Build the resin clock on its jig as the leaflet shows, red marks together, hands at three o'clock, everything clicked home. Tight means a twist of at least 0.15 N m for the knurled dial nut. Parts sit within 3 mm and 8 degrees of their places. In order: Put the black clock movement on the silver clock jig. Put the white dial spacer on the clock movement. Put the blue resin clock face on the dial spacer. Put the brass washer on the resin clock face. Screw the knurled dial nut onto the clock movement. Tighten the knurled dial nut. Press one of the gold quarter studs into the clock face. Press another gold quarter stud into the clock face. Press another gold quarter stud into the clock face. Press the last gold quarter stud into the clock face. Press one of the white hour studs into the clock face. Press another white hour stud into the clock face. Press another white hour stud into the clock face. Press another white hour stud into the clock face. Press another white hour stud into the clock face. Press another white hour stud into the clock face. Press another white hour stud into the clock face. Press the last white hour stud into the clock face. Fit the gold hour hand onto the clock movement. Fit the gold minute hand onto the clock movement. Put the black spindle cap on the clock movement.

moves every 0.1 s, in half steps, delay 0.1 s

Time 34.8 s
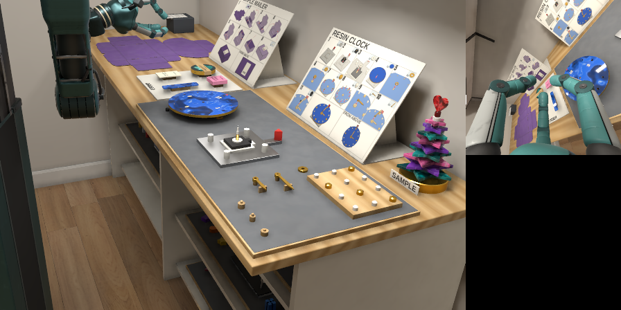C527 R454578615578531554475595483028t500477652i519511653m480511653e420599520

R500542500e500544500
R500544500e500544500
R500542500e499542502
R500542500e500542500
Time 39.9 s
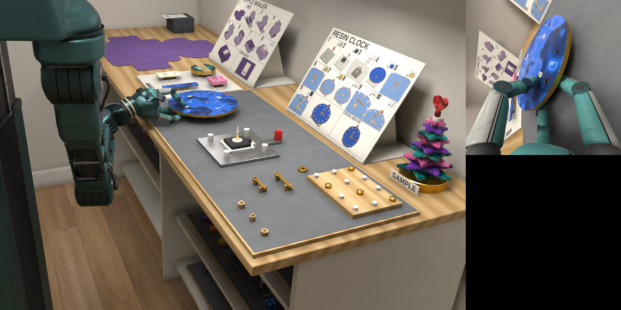C527 R465643623578531554475595482018t500482652i514508653m485509653e423657525

Rt500505500i495497500m505497500
Rt500499500i494497500m505497500
Ri494496499m505497499
Rt500499499i493496498m506497499
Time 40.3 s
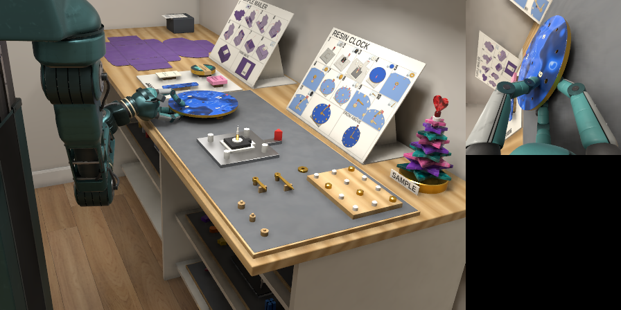C527 R465643623578531554475595482012t500483653i511506654m488507653e423657525

Ri494496498m506497499
Ri495497499m505497500
Rt500506498i491495495m508496496
Rt500518491i477487482m522487483
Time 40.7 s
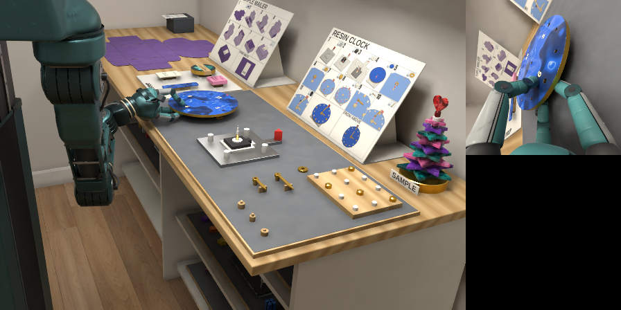C527 R465643623578531554475595482007t500482653i507504654m492505654e423657525

Rt500529482i466480467m533481468
Rt500531479i464479462m535480463
R498496499503502497500i464479463m535480464
R498492499505502491500t500530481m534480466
R500490500507500488500
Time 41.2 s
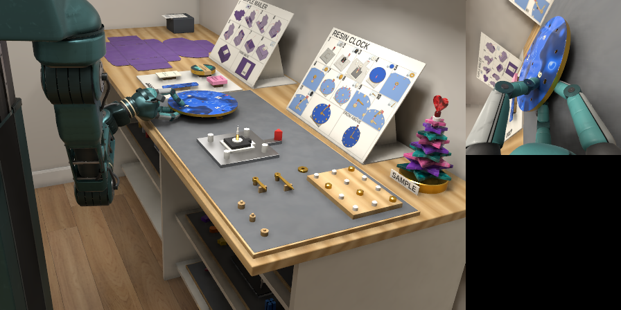C527 R465642623579528554476596484002t500485651i505503652m495503651e423657525

R500490500507500488500
R500488500509500489500
R498486499509500489500i465480464
R498486499507500488500
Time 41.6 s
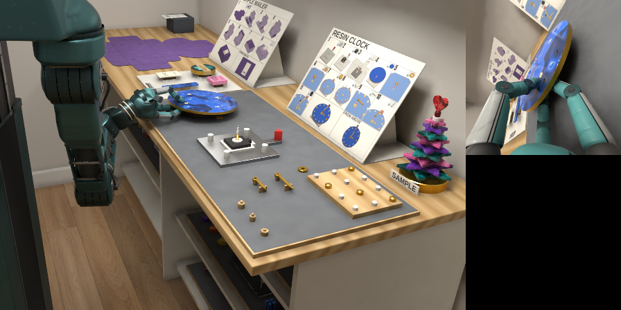C527 R465640623581518555485598490001t500485651i505503652m495503651e423657525

R498486499507500488500
R501486498507500488500
R501482498510500488500t500530480
R500470500510500488500
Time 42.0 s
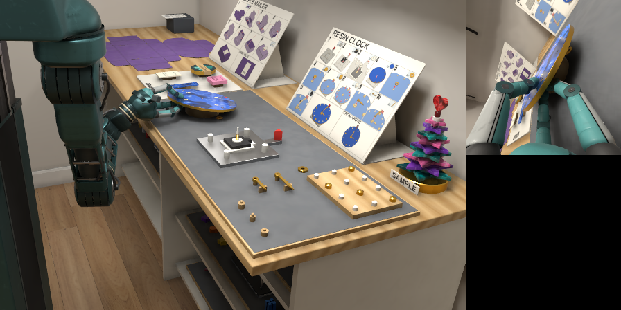C527 R465637623583507556494600496002t500484652i505503651m495503651e423657525

R501458496509500486500
R509446476506504489500
R518444450504506495500
R527460426501510498500
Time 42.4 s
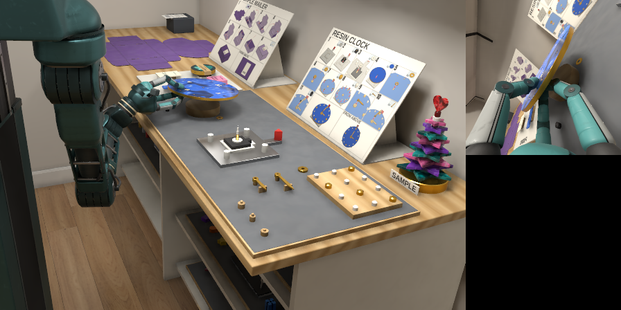C527 R467626618584500554500600500002t500484652i505503651m495503651e424658522

R532484413501512498500i465480465
R535496407501514498500
R536498405501514498500
R536498405503514497500
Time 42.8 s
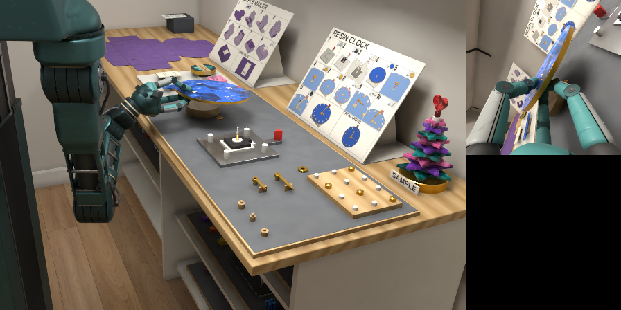C527 R474624601588501548499600499002t500484652i505503651m495503651e425661513

R536496405503516497500
R535496407501516498500
R536498405500514497500
R535498407500514497500
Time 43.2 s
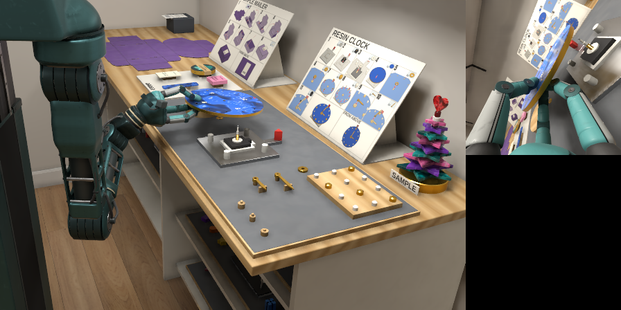C527 R481624581592501538499600500002t500484652i505503651m495503651e426663498

R534500411501514498500
R526512431501512498500
R517522454501508498500
R508516478
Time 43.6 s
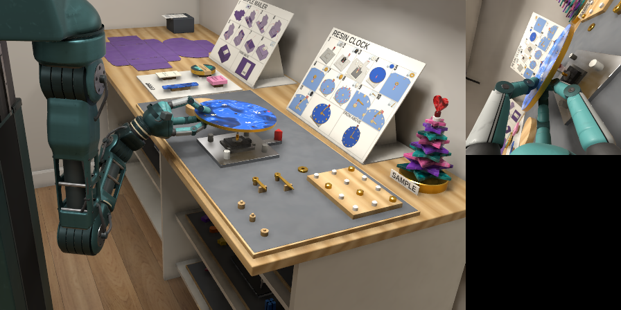C527 R488626564595501530499600500002t500484652i505503651m495503651e425662485

hold
hold
hold
R499498502501500496500
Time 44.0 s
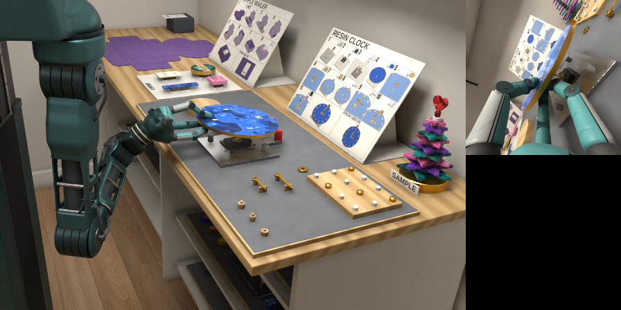C527 R489627562596501529499600500002t500484652i505503651m495503651e424662482

hold
R500498500
hold
R500500500
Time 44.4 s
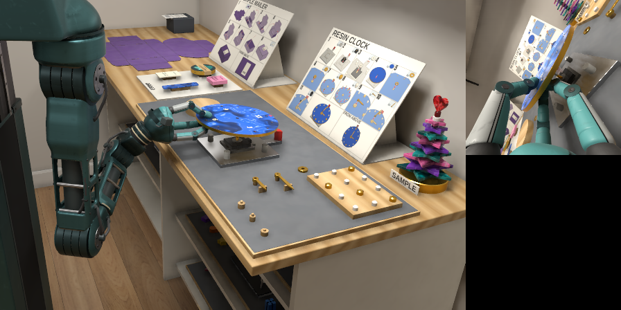C527 R489627562596500529500600500002t500484652i505503651m495503651e424662482

R503508500501502498500
R504518501501504498500
R503524500
R500526500
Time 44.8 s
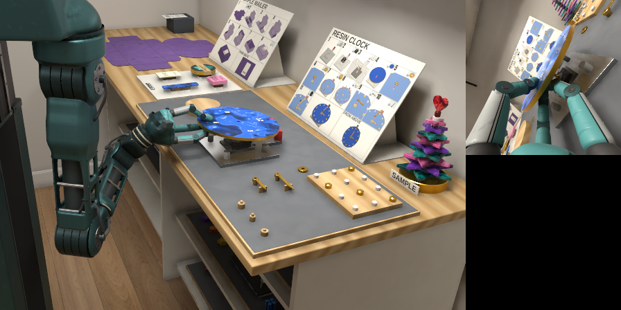C527 R489631562596500528500600500002t500484652i505503651m495503651e424662483

R500526500
R500526500
R498524499
R498522499
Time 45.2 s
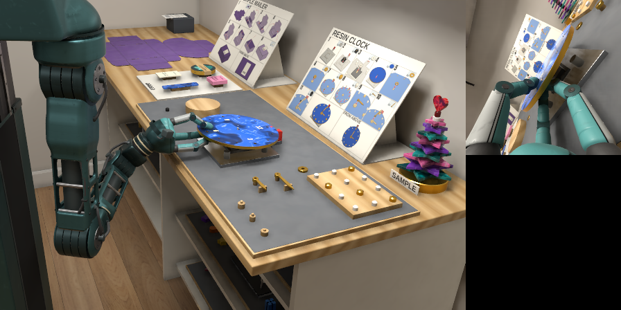C527 R489636562596500528500600500002t500484652i505503651m495503651e424662482

R500512500
hold
R500498500
hold
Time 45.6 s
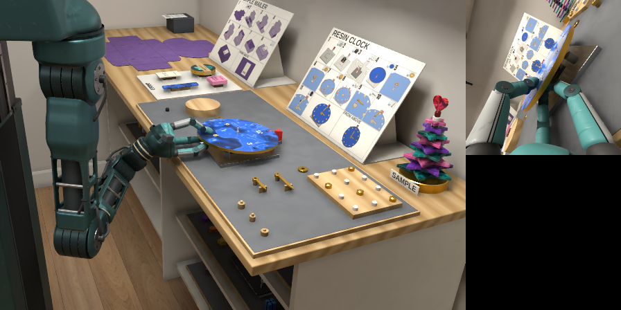C527 R489639562596500528500600500002t500484652i505503651m495503651e424662481

hold
R498500499497500503500
R498502499497500510500
R498504499497500513500
R498506499497498513500
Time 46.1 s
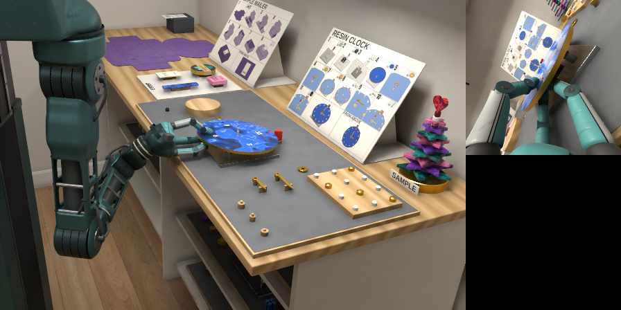C527 R489639562596505528495600498001t500484652i505503651m495503651e424662481

R498506499496498515500
R498506499496500515500
R497506500496500515500
R497506500496500512500
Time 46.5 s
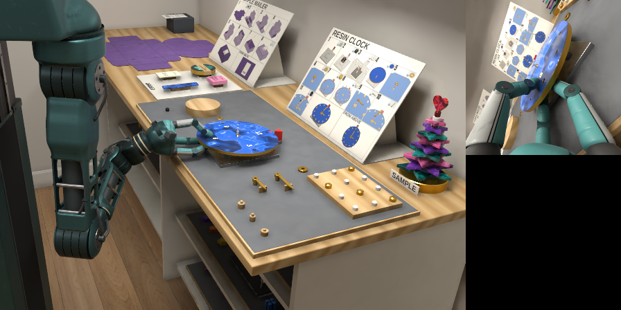C527 R489641562595515528485599496001t500485651i505503651m495503651e425662481

R499504502497500510500
R499502502498500509500
hold
hold
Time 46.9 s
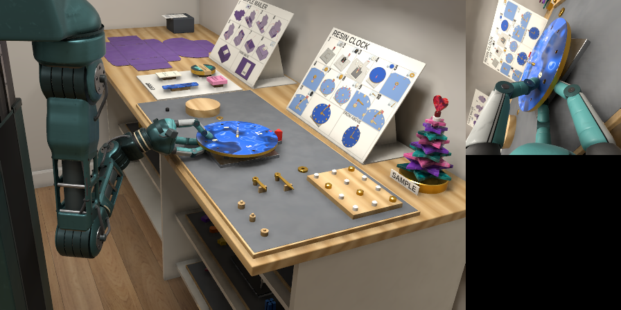C527 R489642562593523528478597494001t500485651i505503652m495503651e425662482

hold
R500502500499500502500t500527483i468482469m531482470
Rt500515492i484491486m515491486
Rt500500499i505503498m495503498
Rt500494501i513508501m487507501
Rt500494501i515509501m487508502
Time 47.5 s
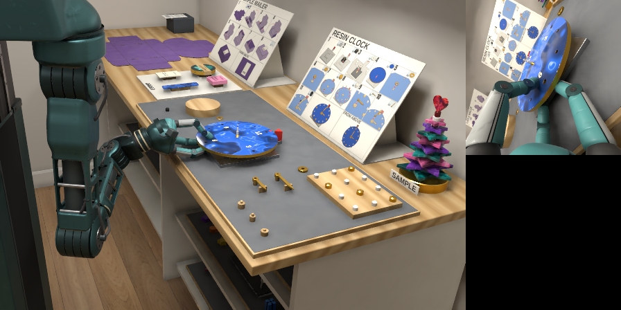C527 R489642562593524527477597493006t500483651i507504650m492504650e425662482

Rt500494502i514508502m488507503
Rt500498501i506503501m493504502
R500502500i501500500
Rt500501500i499500501m495503501
hold
R500502500m495503502
R500500500
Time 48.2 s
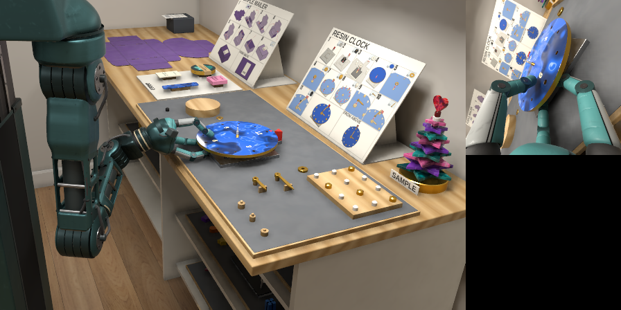C527 R489642562593524527477597493026t500478653i519511653m483510651e425662482

R490500497m495503502
R471502494
R456498487
R449492484m499500501
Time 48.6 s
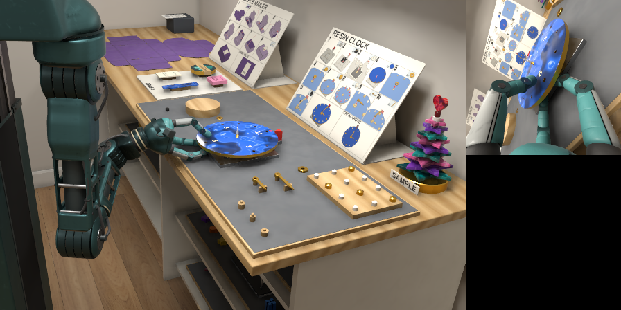C527 R485642561593524528477597493029t500478653i519511653m479512653e426662480

R456478487m503499500
R474460494m503498499
R490448497m503498499
R494450498
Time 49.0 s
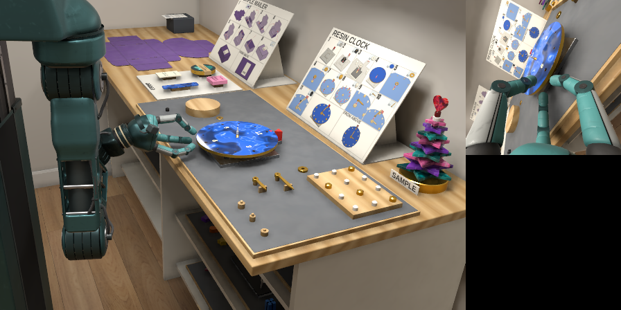C527 R477636559593524528477597493028t500478653i519511653m480511653e428662481

R496464499
R498482499
hold
hold
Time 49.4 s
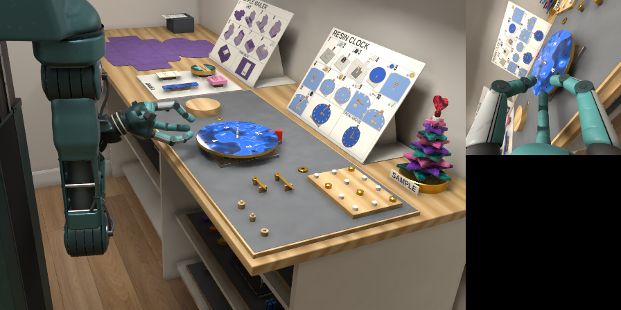C527 R476630558593524527477597493027t500478653i519511653m481511653e428662483

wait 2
Rt500497501i502501501m497502501
Rt500482504i515509504m484509504
Rt500462505i535520505m465520505
Rt500450501i547527500m453527500
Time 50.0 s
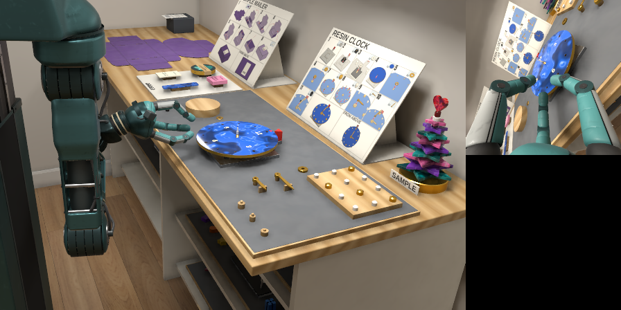C527 R476630558593524527477597493045t500468656i526515655m473515655e428662483

Rt500457496i541524495m460523495
Rt500472494i525514494m475514494
Rt500486496
hold
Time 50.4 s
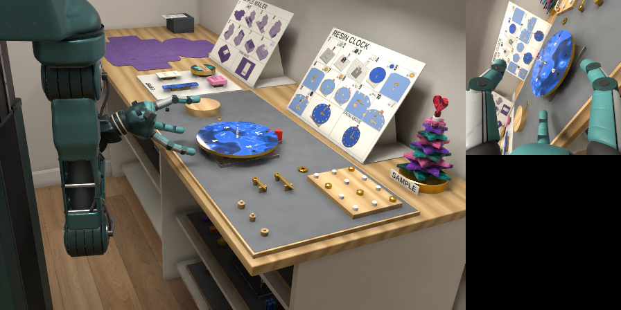C527 R476630558593524527477597493147t500418653i571541653m429541653e428662483

hold
Rt500501500
Rt500513500i496497500m505497500
Rt500514500i491495500m509495500
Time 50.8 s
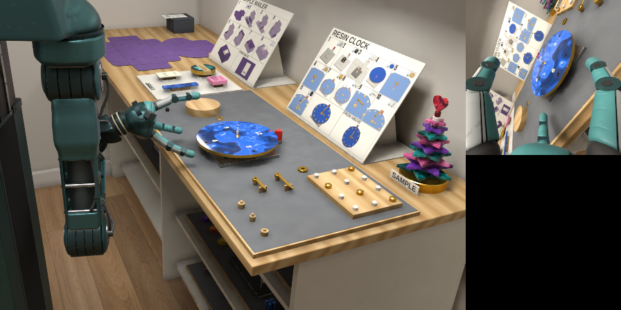C527 R476630558593524527477597493148t500414652i573542653m427542653e428662483

Rt500511500i490494500m510494500
Rt500507500i491495500m509495500
Rt500505500i491495500m509495500
Rt500505500i491495500m509495500
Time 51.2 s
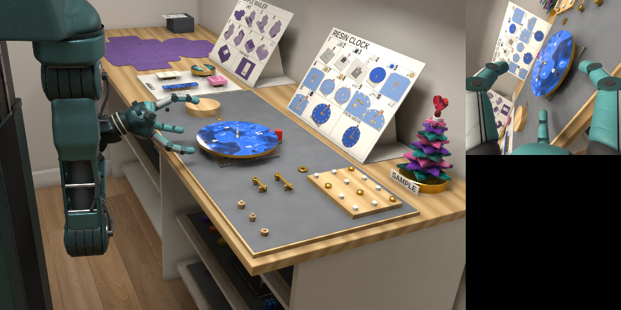C527 R476630558593524527477597493126t500429653i562536653m438536653e428662483

Rt500505500i491495500m509495500
Rt500506500i491495500m509495500
Rt500507500i491495500m509495500
Rt500508500i490495500m510494500
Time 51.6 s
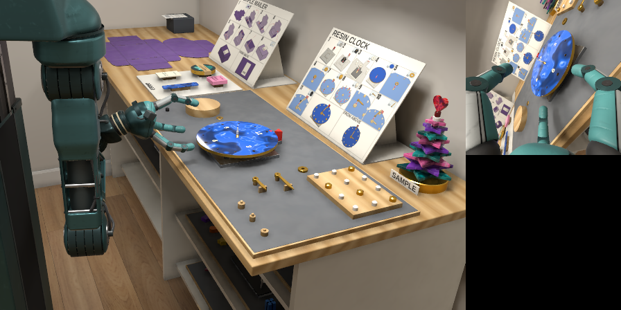C527 R476630558593524527477597493103t500437653i550529653m450529653e428662483

Rt500508500i490494500m510494500
Rt500508500i490494496m510494496
Rt500508500i490494491m510494491
Rt500508500i490494487m510494487
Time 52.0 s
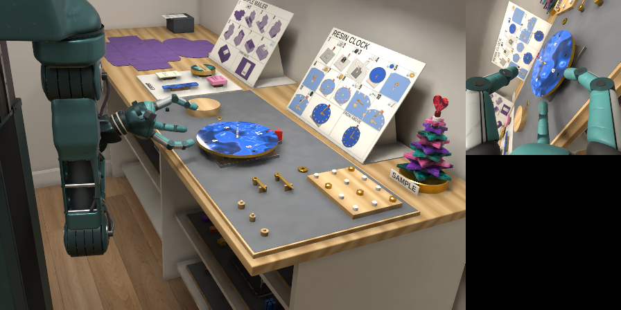C527 R476630558593524527477597493081t500446653i540523652m460523652e428662483

Rt500511495i490494487m510494487
Rt500512491i490494492m510494492
Rt500512487i495497496m505497496
Rt500512488
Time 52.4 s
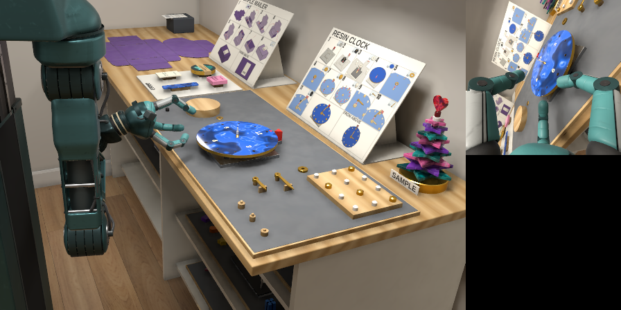C527 R476630558593524527477597493049t500461646i526515637m475515637e428662483

Rt500510492i497498499m503498499
Rt500508497
Rt500502502i497498499m503498499
Rt500502501i489494494m511494494
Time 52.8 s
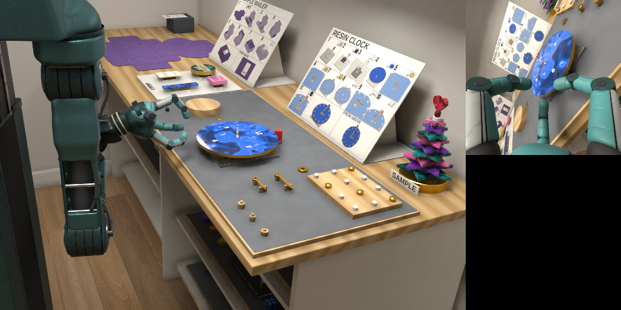C527 R476630558593524527477597493037t500472637i523513636m477513636e428662483

Rt500497499i500500501m500500501
Rt500503498i501500501m499501501
Rt500502499i505503503m495503503
hold
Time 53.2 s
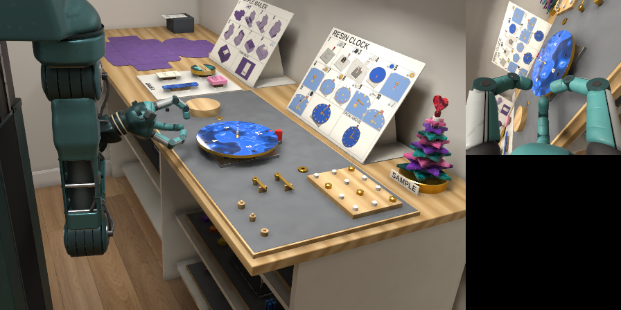C527 R476630558593524527477597493032t500473637i520512636m480512636e428662483

hold
hold
R500498500
R500490500e499490502
R500476500e500478500
